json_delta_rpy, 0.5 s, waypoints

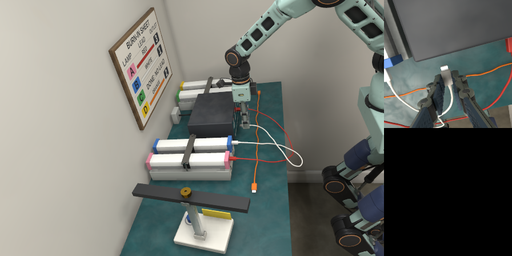R 504 -31 867, 1 1 -100, -1 -100 -1, 16. Base. Camera 391 916 1566, 27 -77 -58, -96 -18 -21

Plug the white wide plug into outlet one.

{"arm": {"position": {"x": 22.4, "y": -7.6, "z": -0.1}, "rotation": {"roll": -0.1, "pitch": -0.1, "yaw": 0.5}, "grip": 0.00}}
